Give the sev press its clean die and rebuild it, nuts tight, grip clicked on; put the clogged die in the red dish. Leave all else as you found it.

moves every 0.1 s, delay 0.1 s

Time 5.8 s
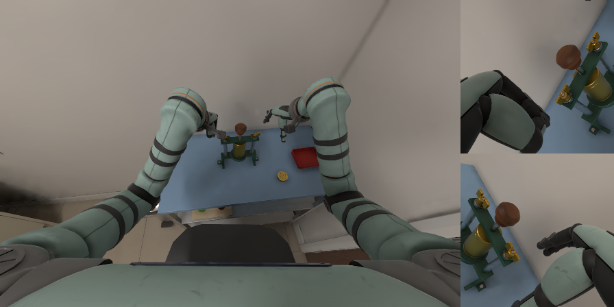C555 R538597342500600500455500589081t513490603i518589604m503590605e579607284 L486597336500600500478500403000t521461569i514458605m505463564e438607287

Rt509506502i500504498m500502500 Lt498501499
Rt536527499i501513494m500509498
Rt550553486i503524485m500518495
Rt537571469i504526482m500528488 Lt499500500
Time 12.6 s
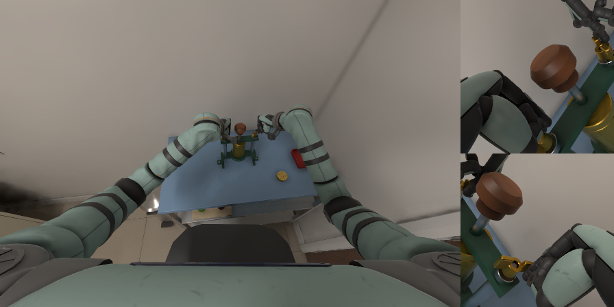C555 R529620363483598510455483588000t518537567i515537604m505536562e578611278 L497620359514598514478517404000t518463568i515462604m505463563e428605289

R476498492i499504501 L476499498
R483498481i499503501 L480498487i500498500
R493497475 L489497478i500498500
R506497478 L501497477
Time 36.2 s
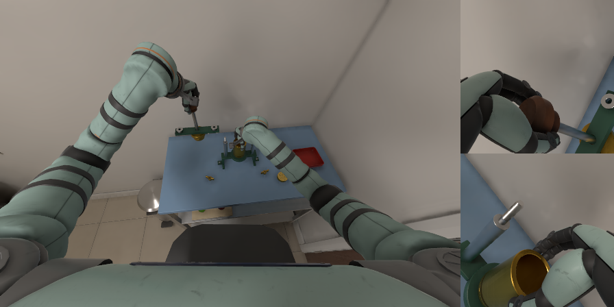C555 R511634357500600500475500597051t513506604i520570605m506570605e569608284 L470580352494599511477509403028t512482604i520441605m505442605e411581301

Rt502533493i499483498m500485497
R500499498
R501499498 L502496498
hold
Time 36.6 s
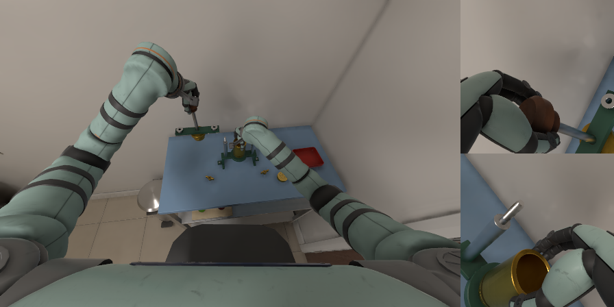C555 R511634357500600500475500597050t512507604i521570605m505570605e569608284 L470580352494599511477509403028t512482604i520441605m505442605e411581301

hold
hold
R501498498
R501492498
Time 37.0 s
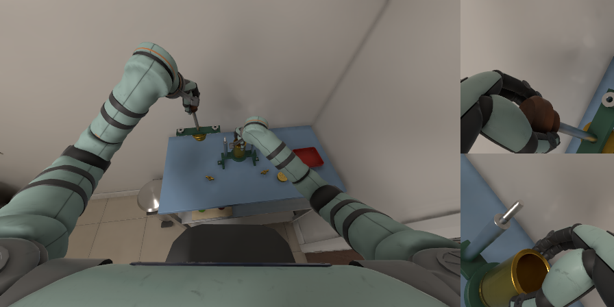C555 R511634357500600500475500597050t512508604i521570605m506570605e569608284 L470580352494599511477509403028t512481604i520441605m505442605e412581301

R501486496
R501485485
R503489473500500500500
R505491461
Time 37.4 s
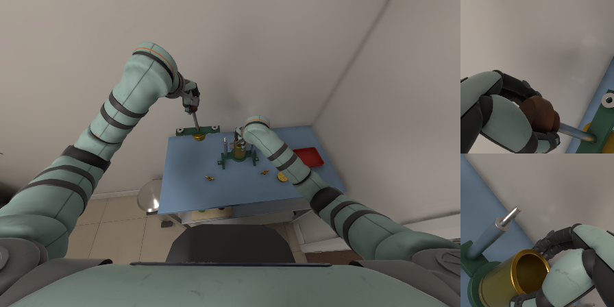C556 R511630352500600500475500597050t512508604i521570605m506571605e569609283 L470580351494599511477509403028t512481604i520441605m505442605e411581300

R506495454
R506506455t504532493i497482497e512515471
R505517461 Lt501490499
R503530476
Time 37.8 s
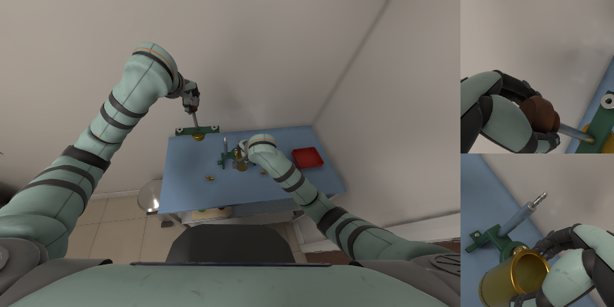C555 R513630337500600501475499597050t512508604i521570605m506571605e573616271 L470580351494599511477509403028t512482604i520441605m505442605e411581301

R502539491
R501536497 L500496499
R500527498
R500518498
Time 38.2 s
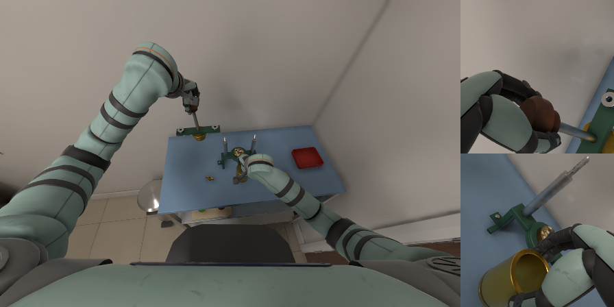C555 R514648331500600500475500597050t513507605i520570605m506570605e578618263 L470580352494599511477509403028t513482605i520441605m505442605e411581301

R501512498
R500505498
hold
R501498499
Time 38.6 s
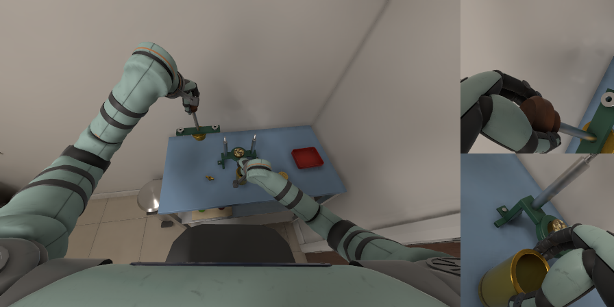C555 R514653331500600500475500597050t513507605i520570605m506570605e578619262 L470580352494599511477509403028t513482605i520441605m505442605e411581301

hold
R501500499t501525496i499487499m500489498
Rt500508500i500495500m500496500
R500499499500501500500t500499500i500501500m500501500
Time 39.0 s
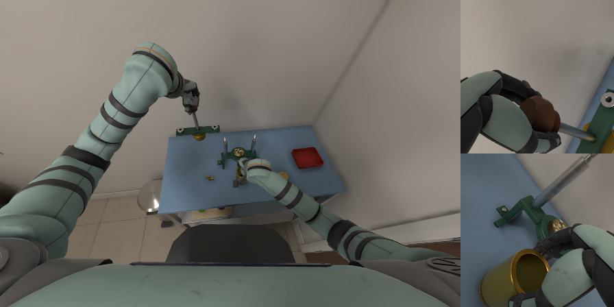C555 R514653331500600500475500597050t513507605i520570605m506570605e579619263 L470580352494599511477509403028t513482605i520441605m505442605e411581301

Rt500499500i500501500m500501500
Rt500499500i500502500m500502500
Rt500499500i500502500m500502500
Rt500495500i500505500m500505500
Rt500491500i499510500m500510500
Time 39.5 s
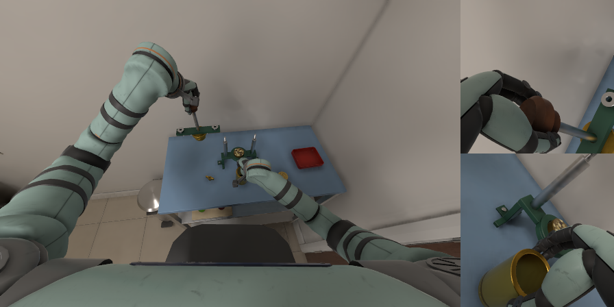C555 R514653331500600500475500597056t513504604i521573605m506573606e578619262 L470580352494599511477509403028t513482605i520441605m505442605e411581301

R501497498t500493500i499508500m500508500
R501491498t500497500i500504500e501499504
R500484500t500503500i500497500m500497500e500498506
R500479504t500505500i500495500e496497509
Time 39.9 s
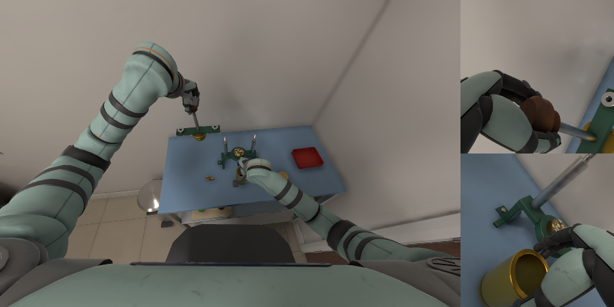C555 R514651331500600500475500597073t513496605i520582605m506581606e578619263 L470580352494599511477509403028t513482605i520441605m505442605e411581301

R499477511e494496514
R497484525t500503500e491492524
R495493538
R495496544
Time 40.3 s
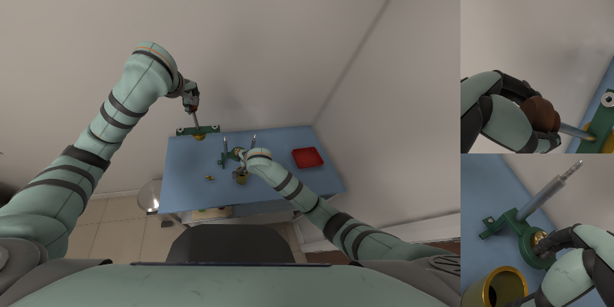C555 R513644337500600500475500597064t513501605i520577605m506578606e576617269 L470580352494599511477509403028t513482605i520441605m505442605e411581301

R495498542501499500500t500502500i500497500m500498500
R497504531t500504500i500495500m500496500
R499512518t500504500i500495500m500496500
R500515507t500504500i500495500m500495500
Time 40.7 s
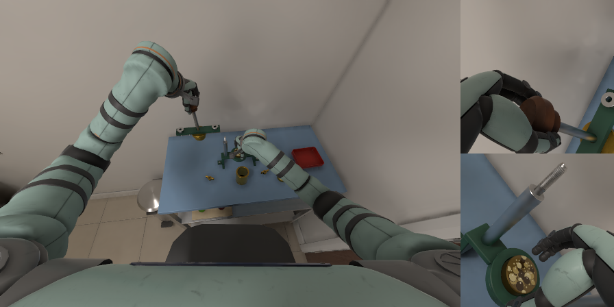C555 R511644353500600500475500597061t513502605i520575605m506577606e571610281 L470580351494599511477509403028t513482605i520441605m505442605e411581301

R501514501t500504500i500495500m500495500
R501509499t500504500i500495500m500495500
Rt500504500i500495500m500495500
Rt500504500i500495500m500495500
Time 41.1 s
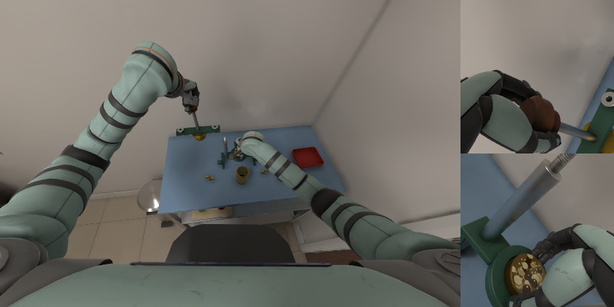C555 R511650357500600500475500597049t513508605i520568605m506570606e570610282 L470580351494599511477509403028t513482605i520441605m505442605e411581301

Rt500499500i500501500m500495500
Ri500501500m500494500
Ri500499500m500499500
Rt500506500i500497500m500498500
Rt500511500i500495500m500497499
R501498498t500511499i500495499m500496499
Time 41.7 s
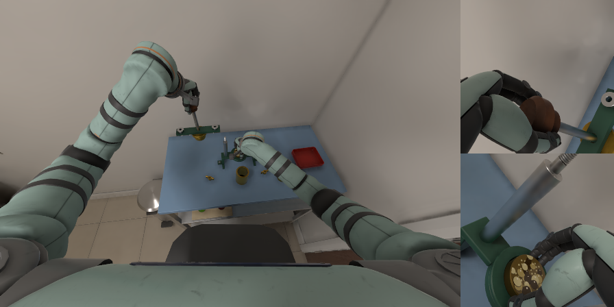C555 R511650357500600501475499597046t513508605i520567605m506566606e570610282 L470580351494599511477509403028t513482605i520441605m505442605e411581301

R501491498i499495499m500495499
R501484497t500510499i499494499
R502481489
R503483479t501510499
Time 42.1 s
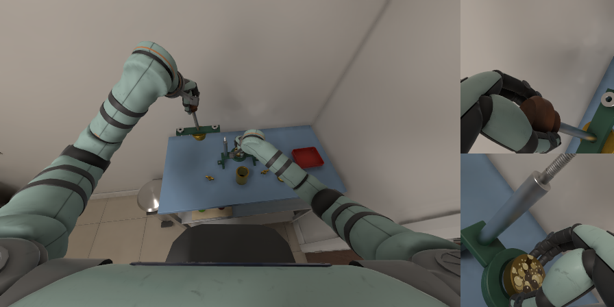C555 R511647356500600500475500597044t513509605i520566605m506566605e570610281 L470580351494599511477509403028t513482605i520441605m505442605e411581301

R507488467e513509483 Lt501489497m500504499
R513494458e519511475
R526498465
R539499478499500500500
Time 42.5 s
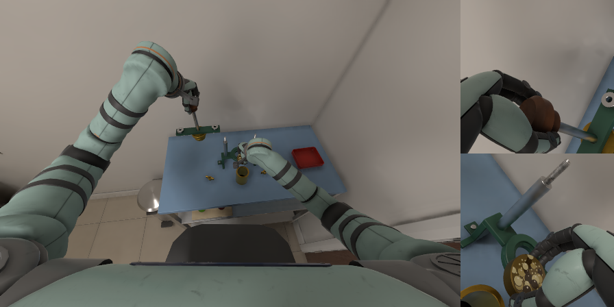C555 R516643342500600501475499597044t513509604i520566605m506566605e576614273 L470580351494599511476509403028t513482604i520441605m505442605e411581301

R547501491
R550502501
R551501507500501500500
R551501508500502500500
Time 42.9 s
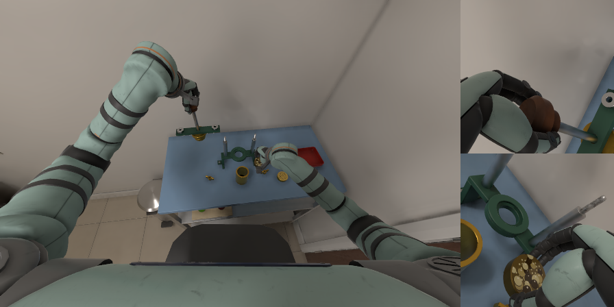C555 R536644340500600500475500597044t513509604i520566605m506566605e591613265 L470580352494599511476509403028t513482604i520441605m505442605e411581301

R550501509500504499500
R549501511500505499500
R549502513500506500500
R548502514500508500500
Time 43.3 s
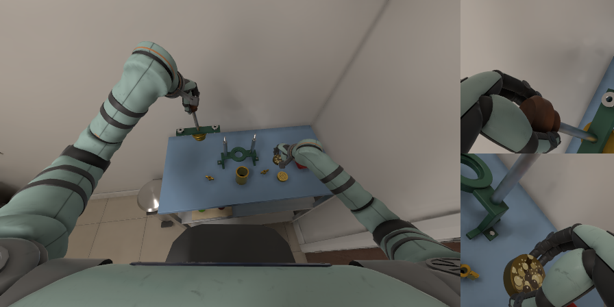C555 R558645345500600500480500598044t513509604i520566605m506566605e603607261 L470580352494599511476509403028t513482604i520441605m505442605e411581301

R548502515500508499500
R547502515501508499500
R547501515501508500500
R547501514500508500500
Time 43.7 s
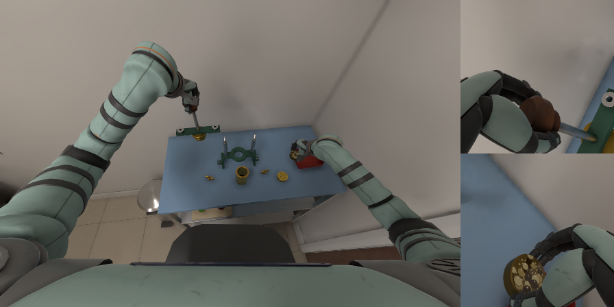C555 R579647352500600500493500600044t513509604i520566605m506566605e609602260 L470580352494599511477509403028t513482604i520441605m505442605e411581301

R545502514500508499500
R540503512501507499500
R526508507501504500500
R512511503 Lt499490498
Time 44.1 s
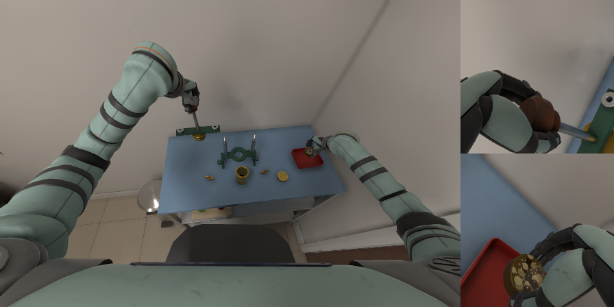C555 R597650358500600500503500600044t513509604i520566605m506566605e612598262 L470580352493599511476509403028t513482604i520441605m505442605e411581301

R503507500500501499500
hold
hold
hold
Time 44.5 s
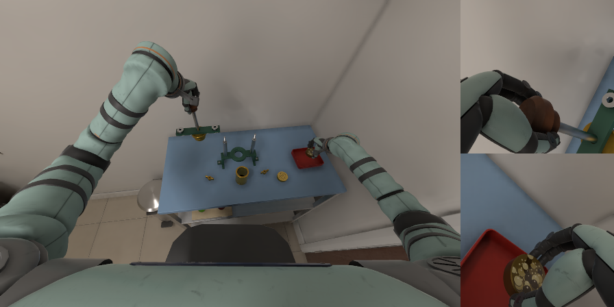C555 R599653359500600500504500600044t513509604i520566605m506566605e611599263 L470580351494599511477509403028t512481604i520441605m505442605e411581301

hold
hold
hold
R498497499
hold
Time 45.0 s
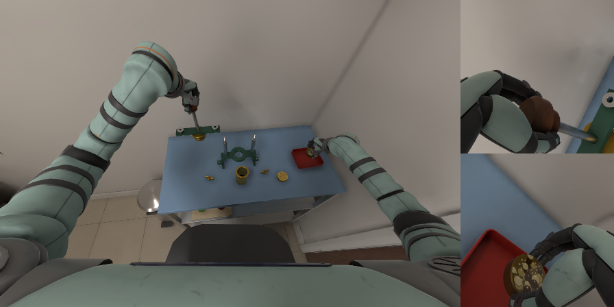C555 R599653359500600500504500600044t513509604i520566605m506566605e611599263 L470580352493599511477509403028t512481604i520441605m505442605e411581301

hold
hold
R501506499
R502515499
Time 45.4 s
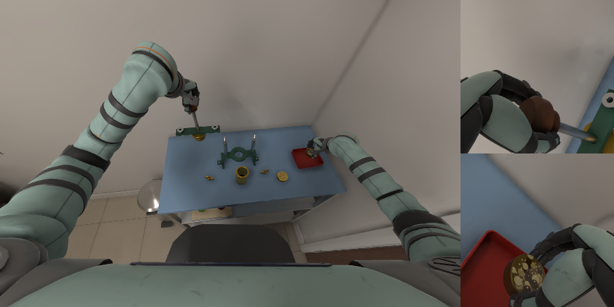C555 R599653359500600500504500600044t513509604i520566605m506566605e611599263 L470580352494599511477509403028t512481604i520441605m505442605e411581301

R501521499
R500523499
R500519498
R499512498
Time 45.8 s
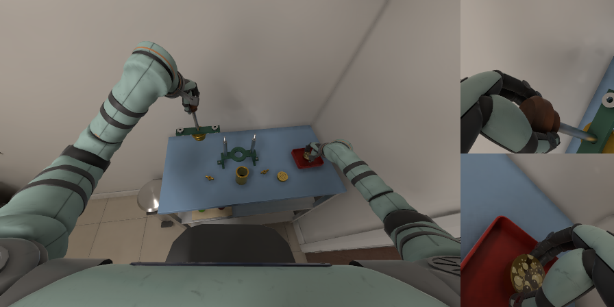C555 R600663359500600500504500600044t513509604i520566605m506566605e608601264 L470580352493599511477509403028t512481604i520441605m505442605e411581301

R499505498 Lt501490499
hold
hold
R500498499
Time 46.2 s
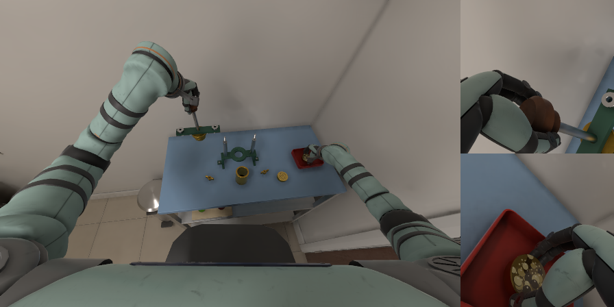C555 R600666359500600500504500600044t513509604i520566605m506566605e607603265 L470580352494599511477509403028t513482604i520441605m505442605e411581301

Rt500507500i500496500m500496499
Rt500503500i500499500m500499500
R500498499500501500500t500499500i500501500m500501500
Rt500499500i500502500m500502500
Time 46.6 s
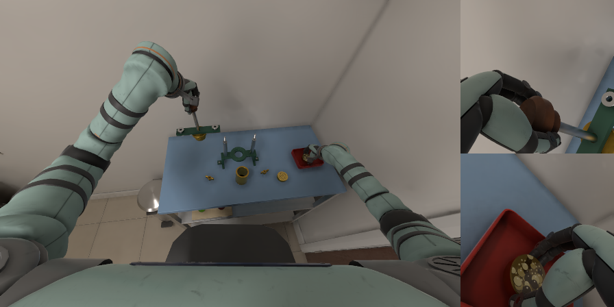C555 R600666359500600500505500600046t513508605i520567605m506566605e607603265 L470580352493599511477509403028t513482605i520441605m505442605e411581301

Rt500498500i500502500m500502500
Rt500498500i500503500m500503500
Rt500495500i500506500m500507500
Ri500507500m500507500
R499497499t500498500
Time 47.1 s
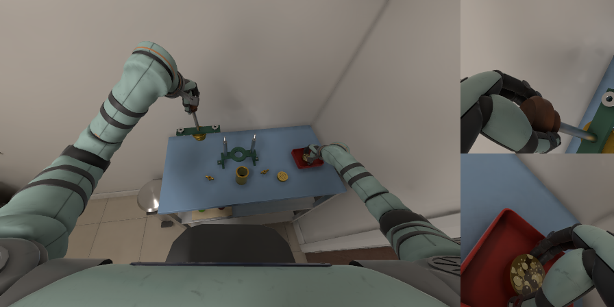C555 R600666359500600500505500600051t513506605i520570605m506569605e606603265 L470580352493599511477509403028t513482605i520441605m505442605e411581301

R499491499
R499483498t500499500i500502500m500502500
R498476497
R494474494
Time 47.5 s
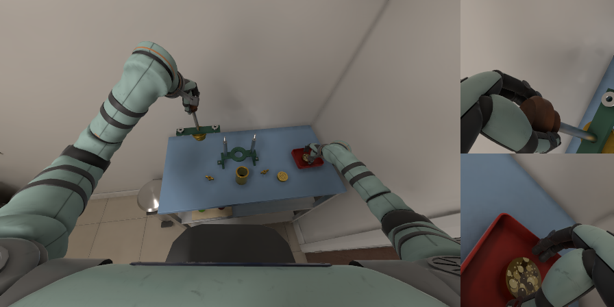C555 R599663359500600500505500600060t513503605i520576605m506576605e608602264 L470580352493599511477509403028t513482605i520441605m505442605e411581301

R482482486501498500500
R470492478500496500500
R464499473500495501500
R461501472500494501500
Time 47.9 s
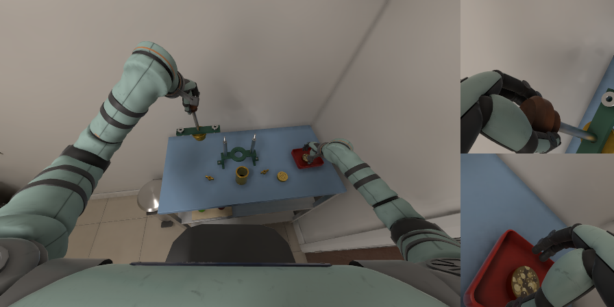C555 R594656355501600500503500600062t513502605i520577605m506577605e610602259 L470580352493599511477509403028t513482605i520441605m505442605e411581301

R460502471500494500500
R461502471500495500500
R463502473500495500500
R466501476499495501500
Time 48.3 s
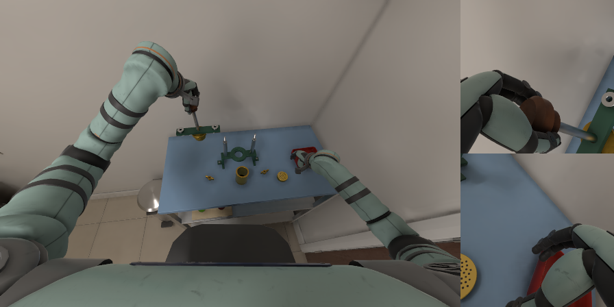C555 R575657342500600501494499600062t513502605i520577605m506577605e607607251 L470580352493599511477509403028t513482605i520441605m505442605e411581301

R474500481499496501500
R483500487500498500500
R492499493
hold
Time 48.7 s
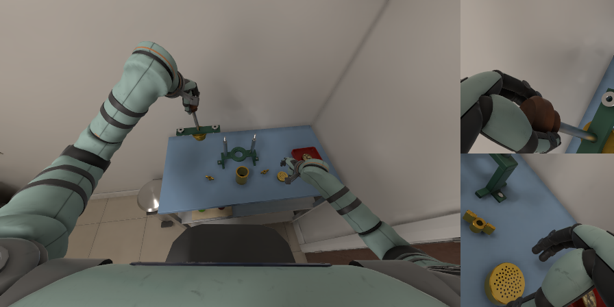C555 R564658334500600500489500599062t513502605i520577605m506577605e604611246 L470580352494599511477509403028t513482605i520441605m505442605e411581301

hold
R500499499
hold
hold
R500503499
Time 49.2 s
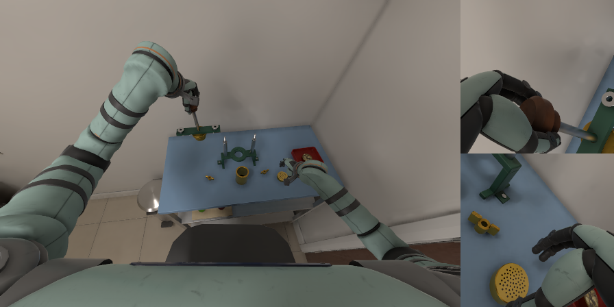C555 R563658333500600500489500599062t513502605i520577605m506577605e604611246 L470580352494599511477509403028t513482605i520441605m505442605e411581301

R500508499t500502500i500497500m500497500
R500513498t500505500i500495500m500495500
R500515498i500495500
R500513499t500504500i500495500m500495500
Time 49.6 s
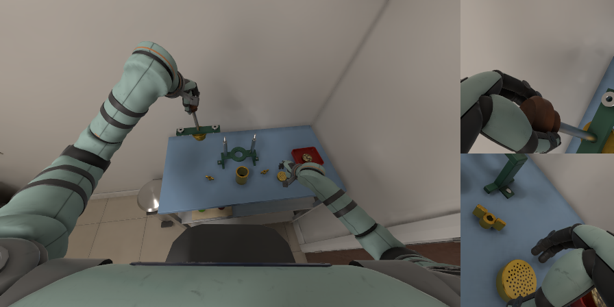C555 R563663333500600500489500599056t513505605i520573605m506573605e603612246 L470580352494599511477509403028t513482605i520441605m505442605e411581301

R500510499t500504500i500495500m500495500
R500505499t500504500i500495500m500495500
Rt500504500i500495500m500495500
Rt500499500i500495500m500495500
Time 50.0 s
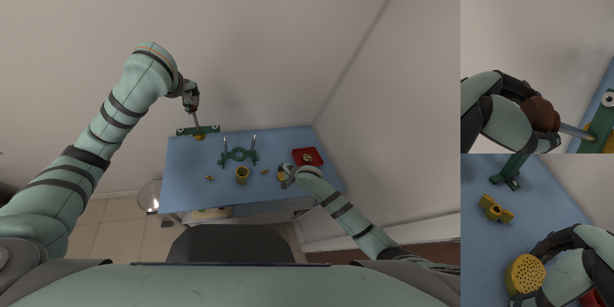C555 R563667333500600500489500599047t513508605i520568605m506568605e601613246 L470580352494599511477509403028t513482605i520441605m505442605e411581301

Rt500503500i500499500m500499500
Rt500509500i499498500m500498499
Rt500512499i499498500m500498499
Rm499497499
Rt501511499i500494499m499494499
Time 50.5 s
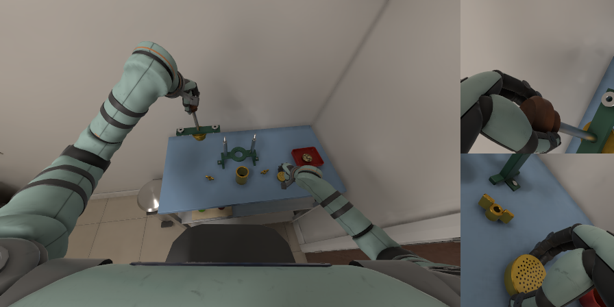C555 R563667333500600500489500599045t513509605i520567606m506567605e601613246 L470580352494599511477509403028t513482605i520441605m505442605e411581301

R500497499t501510499
R500490499m500494499
R500480499
R499470499e509492505
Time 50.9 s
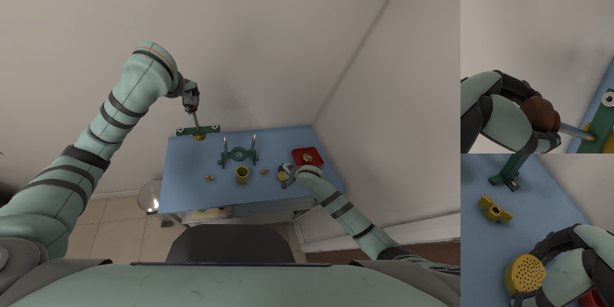C555 R563666333500600500489500599044t513510605i520566605m505567605e602613246 L470580352494599511477509403028t513482605i520441605m505442605e411581301

R496464500
R483466504
R468472508
R458478510500499500500
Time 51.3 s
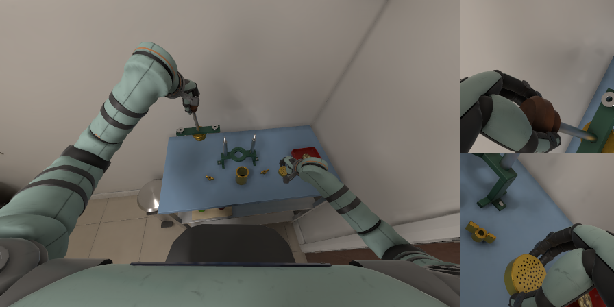C555 R560653335500600500489500599044t513510605i520566605m505567605e603611249 L470580352493599511477509403028t513482605i520441605m505442605e411581301

R452482511500498500500
R449486507500497500500
R449489502500496500500
R449491498500494500500
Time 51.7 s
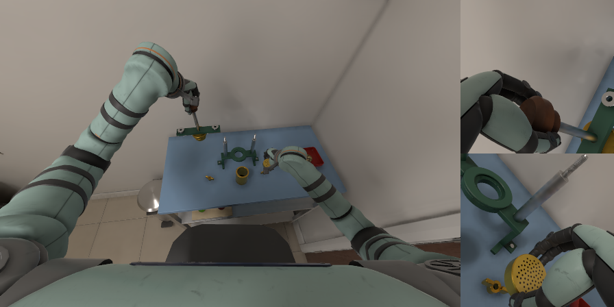C555 R540646339500600500486500599044t513510605i520566605m505567605e590616259 L470580352493599511477509403028t513482605i520441605m505442605e411581301

R449493497501493501500
R454496507501493501500e473498524
R462498522500495500500e475491532
R475499534500497501500
